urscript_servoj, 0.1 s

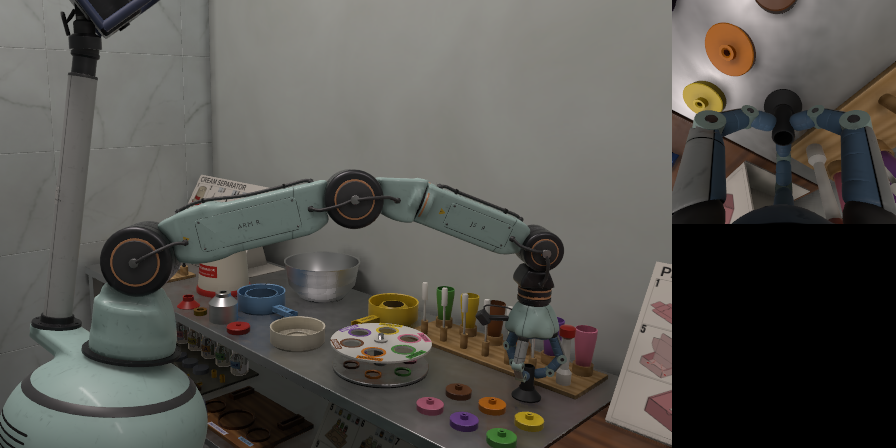R joints 40 61 43 7 69 -52, 502 -445 40, 0 0 -100, 98 17 0, 18, tips 0 -18 130, 15 7 131, -14 8 131. Torso joints 214. Base. Camera -546 -1015 567, 68 71 -20, 72 -69 1
servoj([0.7010, 1.0579, 0.7451, 0.1207, 1.2045, -0.9105])
rq_move(223)
set_thumb([0.000, -0.018, 0.130])
set_index([0.015, 0.007, 0.131])
set_middle([-0.014, 0.008, 0.131])
set_torso([0.214])
set_base([0.000, 0.000, 0.0000])

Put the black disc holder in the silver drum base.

rq_move(249)
set_thumb([0.000, -0.014, 0.128])
set_index([0.006, 0.004, 0.125])
set_middle([-0.006, 0.004, 0.126])
